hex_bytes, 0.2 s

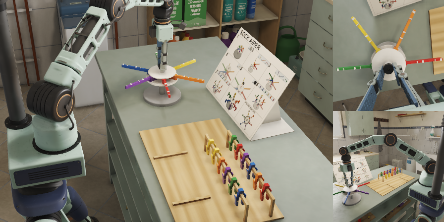R -15 968 1804, -1 100 0, 31 1 -95, 28. Base. Camera 1980, 0 55 83, 100 0 0

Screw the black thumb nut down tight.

7FF7FB8027F3808D0FFFF800800800
